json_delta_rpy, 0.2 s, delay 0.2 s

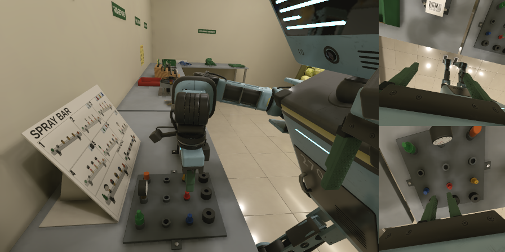R 469 -35 956, -1 -1 -100, 1 -100 1, 25. L 316 245 1148, 0 0 -100, 0 -100 0, 110. Base. Camera 521 351 1303, -11 -90 -42, -99 10 4

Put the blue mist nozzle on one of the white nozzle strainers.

{"right": {"position": {"x": 0.3, "y": 11.2, "z": -16.1}}}
